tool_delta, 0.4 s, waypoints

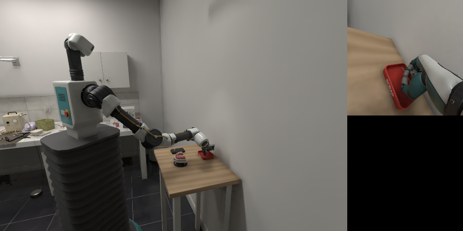R 227 565 1066, 13 97 21, 51 -24 82, 0, tips 18 36 106, 19 52 108, 7 45 63, -10 43 56, -22 42 51. Base. Camera 1441, -1 25 97, 100 2 0

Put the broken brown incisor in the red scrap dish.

R501498507500500500500t501505497i501494496m500500500r500500500l501499501 B500500500
